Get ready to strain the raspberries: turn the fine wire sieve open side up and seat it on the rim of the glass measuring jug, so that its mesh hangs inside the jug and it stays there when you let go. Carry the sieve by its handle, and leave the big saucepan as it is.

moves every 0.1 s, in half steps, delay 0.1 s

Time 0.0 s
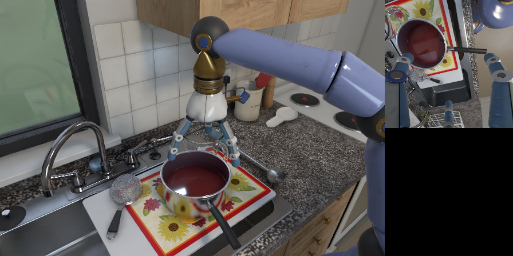C533 R511600381501600500485500401142t500418647i571541647m429541647e583558349

hold
R490506498504500500500t500506500i495497500m505497500
R474516497508500498500t500512500i490494500m510494500
R456528496512498495500t500511500i490494500m510494500
R442540496518498493500t500509499i491495499m509495499
R432548493522498493500t500506500i491495500m509495500
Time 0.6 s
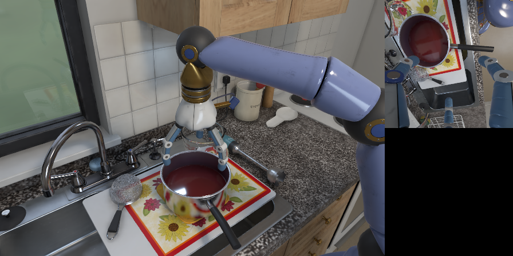C533 R504604380504600507486507401124t500430647i561535647m439535647e578560350

R423554489526498495500t500505500i490495500m510495500
R419558489528498497500t500506500i490494500m510494500
R418560492530496497500t500507500i490494500m510494500
R418562492532496497500t500508500i490494500m510494500
R421564489532496499500t500508500i490494500m510494500
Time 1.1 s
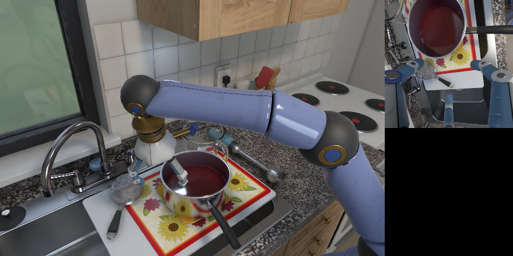C533 R483619379509595531490532406096t500440647i546527647m454527647e559570347

R423566489534496501500t500508500i490494500m510494500
R424566491534494503500t500508500i490494500m510494500
R428566491534494503500t500509500i489494500m511494500
R432566493536494502500t500510500i489494500m511494500
R438566497536494502500t500512500i495497500m505497500
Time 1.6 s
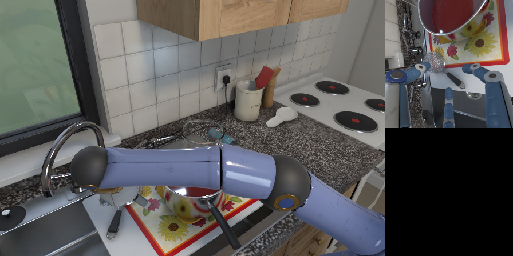C533 R463637377508581559494559420064t500453647i532518647m468518647e541587339

R444566500534494503500t500512500i495497500m505497500
R454560504532494503500t500512500
R466554507530496501500t500504499i494496498m506496498
R478544511524498501500t500514495i480488491m521488491
R487534513518498501500t500504500i499500500m501500500
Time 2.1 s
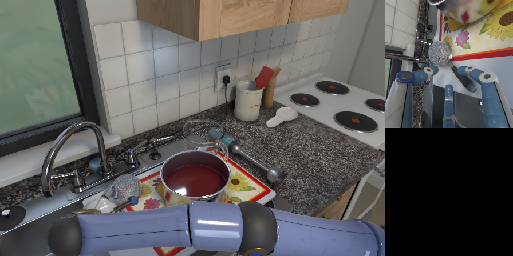C533 R451652379505560580497580440041t500468646i523513646m477513646e530609331

R494520508512498499500t500509498i491495497m509495497
R498508502506500500500t500497502i510506504m490506504
hold
Rt500496502
hold
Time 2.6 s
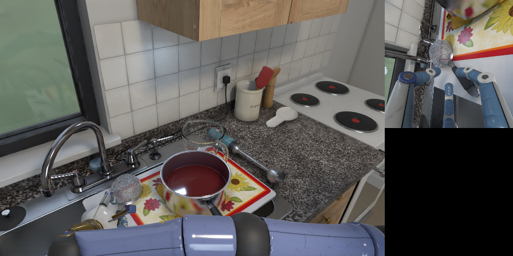C533 R449656380505554584497584446036t500472646i522513646m478513646e528615330

R500504510
R499510526
R497520532
R497530530
R499532520500498500500
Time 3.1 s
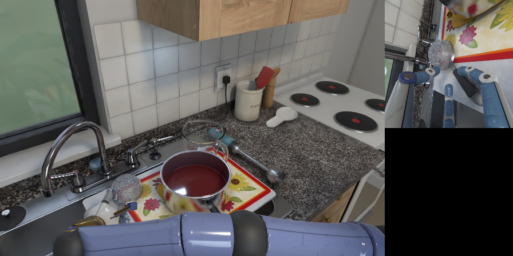C533 R449659385505554584497584446040t500471647i524514646m476514646e527615332

R498530510
R500524502
R500518500
R500508500
hold
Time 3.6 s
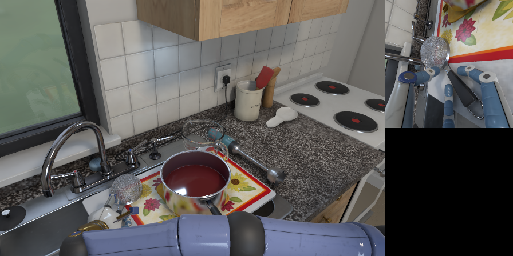C533 R449666387504554584497584446039t500471647i524513646m476513646e527617333

hold
R500504500t500504500i497501501m502500501
R502506498t500504499i496500499m504499499
R502506498t500511496i486494495m514494495
R500506498t500514494i482492492m519492491
R500504498t500518492i478489488m522488488
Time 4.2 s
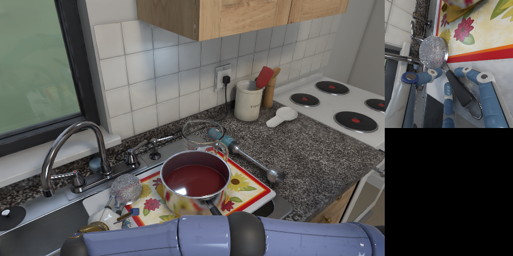C533 R449667387504554584497584446023t500479644i517508644m483509644e527617332

R500502498m518491490
Ri481493490m519493490
R500502498t500503499i480495489m521494489
Rt500503499i479495488m521494488
hold
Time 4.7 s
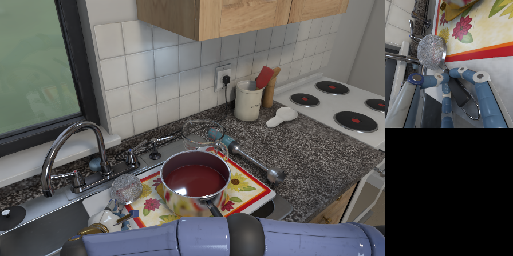C533 R449668386504555584497584446009t500493639i515502642m485502642e527618332

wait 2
R502488502
R502474500502500500500
R504462498506500500500m521495487
R506454498512500499500t500503498
R510446498522502499500
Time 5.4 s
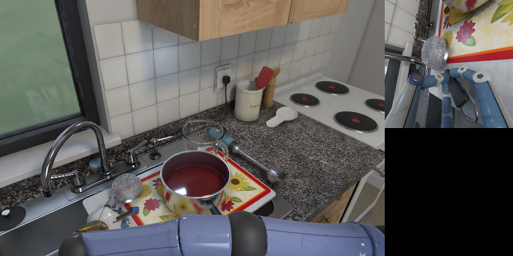C533 R449663386504553585498585447008t500493639i515502642m485502642e527616331

R512444495528502499500i478496488m521495488
R516448493528500499500
R520450493524500499500
R520458495516500499500
R516468497510500500500
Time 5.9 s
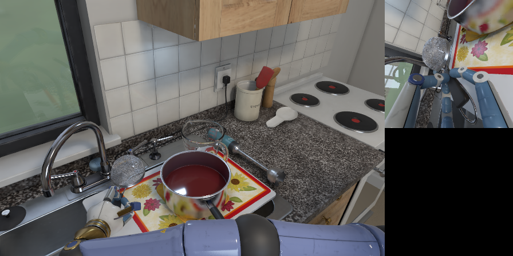C533 R453648385505534594498594466008t500493639i515502642m486502642e530610325

R510484498
hold
R500498500
hold
R500500500
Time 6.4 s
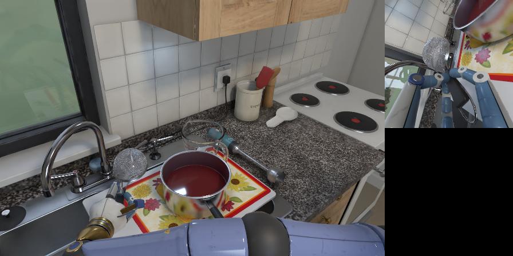C533 R455644385505530595498596470008t500493639i515502642m486502642e532606323

Rm522496488
R500492506500500504500i478497488
R503476514497496512500
R505462524491494522500
R511450532485492533500
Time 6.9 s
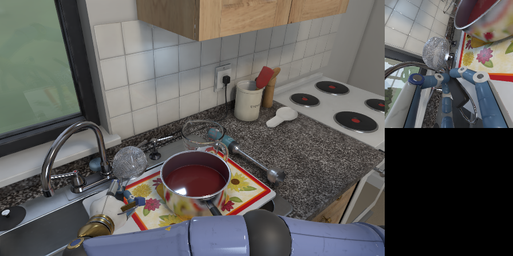C533 R455642386502531595495595470008t500493639i515502642m486502642e533603323

R518446539482490539500m522496487
R526444545480490543500
R530446549476492543500
R534450551474492543500
R536454551474490545500
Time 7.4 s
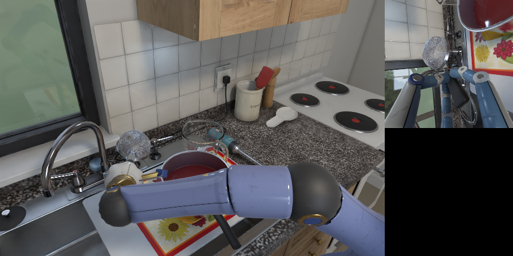C533 R460628397481543588466581453008t500493639i515502642m485502642e549579328

R538460550474490543500
R540462554472490543500
R542464556472490543500
R544468554472490543500
R544470554470490541500t500502499
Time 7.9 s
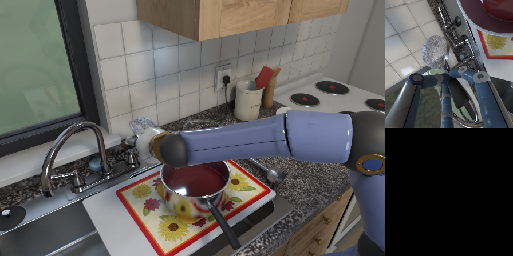C533 R470618411454550574443547433008t500493638i515502642m485502642e571562337

R544472552470490539500m523497487
R548474554470490541500i478496488
R542480542473492533500
R527486527483494521500
R515490517491496512500e529496529
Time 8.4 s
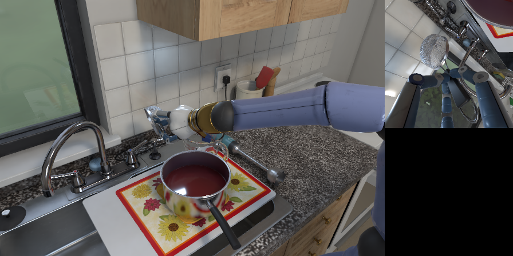C533 R481611424431546556439505421008t500493639i515502642m486502642e588556345

R511496512492496508500e525498531
R513496513492496508500e525498529
R515494513492498510500e525498527
R513494511492498510500e525500525
R513494511492496510500e523502525
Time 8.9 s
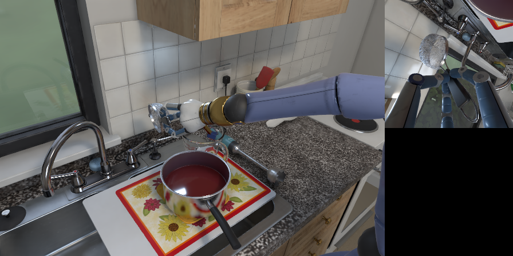C533 R485609427425543550442492419008t500493639i515502642m486502642e595556352

R515492515490496510500e525502527
R525488523485494517500e533502531
R533484529481492523500e533502527
R539484532477492525500
R548484538471490529500i477497488m523498487
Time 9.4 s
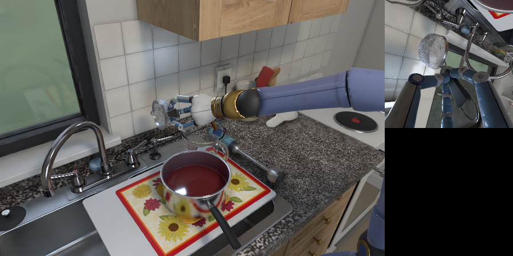C533 R490606432417537542447475419008t500493639i515502642m486502642e603556359

R556482546465486534500
R562484549461484534500
R566488549461484534500m524498487
R566492547461484532500i477496487
R564498547459484530500
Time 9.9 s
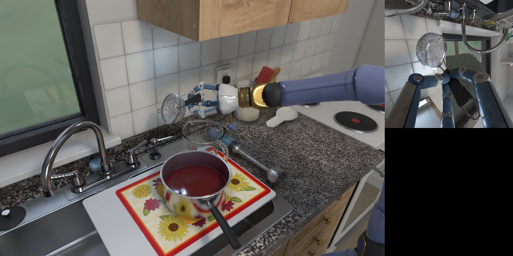C533 R505602442405521523469437428008t500494638i515503642m486502642e611559369

R562506547459484528500
R562512545459482528500e549554578
R560518541457482526500e547560578
R556526540457482524500
R548534538457482522500
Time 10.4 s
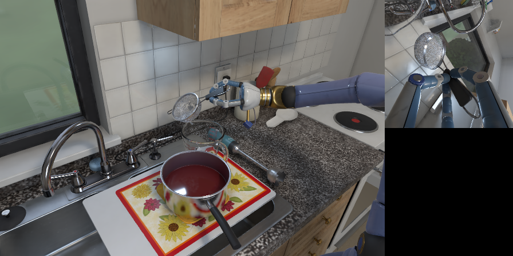C533 R521603453400501503498410456008t500494638i515503642m486503642e624571387

R541538532457482520500
R533538527461484516500t500501500
R523534519469486513500m524497486
R515528513476490509500
R510520510482494507500
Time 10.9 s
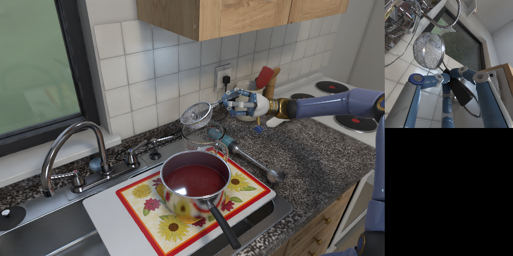C533 R532612460402483491518402493008t500494639i515503642m486503643e629587403

hold
R500502500
R500500500500500500500
R500498500
hold
